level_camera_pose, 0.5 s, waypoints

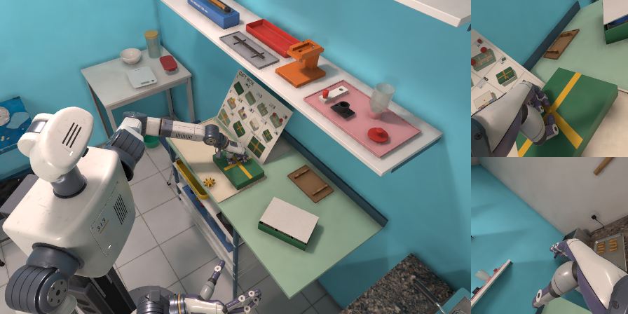R 14 820 345, 68 -3 74, 73 -8 -68, 96, tips 15 -12 123, 21 106 124, 4 106 125, -13 107 122, -28 104 102. L 24 1206 1069, 7 100 1, -98 7 -17, 8, tips 17 -30 106, 18 -64 108, 6 -43 74, -10 -40 66, -22 -39 60. Camera 1248, 1 74 68, 100 -1 0
R503705336568497574573492432096t500500500i500500500m500500500r500500500l500500500 L506802517507600501402507483008t500500500i500500500m500500500r500500500l500500500

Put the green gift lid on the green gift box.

R504705336 L506801517507600501402507483000t500495500i501509500l501500500
